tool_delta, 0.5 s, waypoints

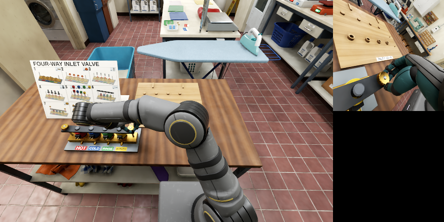R -151 513 341, 4 100 2, 87 -5 49, 8, tips 3 30 102, 21 54 106, 5 48 103. Base. Camera 1481, 0 76 65, 100 0 0

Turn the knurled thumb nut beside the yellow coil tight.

R496498482501501499527t509484503i500510500m501516502 B500500500
